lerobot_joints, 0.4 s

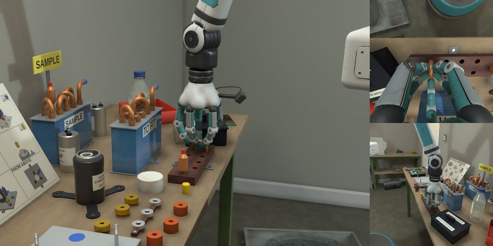R joints 9 51 105 0 23 -61, 553 -78 48, 0 0 -100, 61 79 0, 21, tips 0 -20 146, 16 -5 147, 7 9 147, -15 20 147, -12 -4 146. Torso joints 759. Base. Camera 22 862 414, 50 -82 -29, -85 -52 1
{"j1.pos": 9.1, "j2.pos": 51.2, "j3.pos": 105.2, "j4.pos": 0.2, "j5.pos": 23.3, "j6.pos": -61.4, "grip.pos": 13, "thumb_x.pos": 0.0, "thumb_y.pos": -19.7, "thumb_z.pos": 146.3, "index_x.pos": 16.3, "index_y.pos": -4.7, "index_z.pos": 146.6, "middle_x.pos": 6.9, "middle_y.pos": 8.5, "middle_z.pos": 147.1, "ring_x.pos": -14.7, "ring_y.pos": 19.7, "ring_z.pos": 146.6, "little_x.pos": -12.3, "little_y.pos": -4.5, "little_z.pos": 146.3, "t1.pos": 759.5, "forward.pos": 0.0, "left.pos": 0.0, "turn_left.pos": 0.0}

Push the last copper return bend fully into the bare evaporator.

{"j1.pos": 8.2, "j2.pos": 44.1, "j3.pos": 107.1, "j4.pos": 0.0, "j5.pos": 28.6, "j6.pos": -50.8, "grip.pos": 4, "thumb_x.pos": 0.0, "thumb_y.pos": -17.2, "thumb_z.pos": 144.2, "index_x.pos": 11.2, "index_y.pos": -3.3, "index_z.pos": 143.8, "middle_x.pos": 2.3, "middle_y.pos": 3.3, "middle_z.pos": 143.7, "ring_x.pos": -11.0, "ring_y.pos": 15.2, "ring_z.pos": 143.8, "little_x.pos": -6.6, "little_y.pos": -2.2, "little_z.pos": 142.8, "t1.pos": 759.5, "forward.pos": -0.1, "left.pos": 0.0, "turn_left.pos": 0.0}
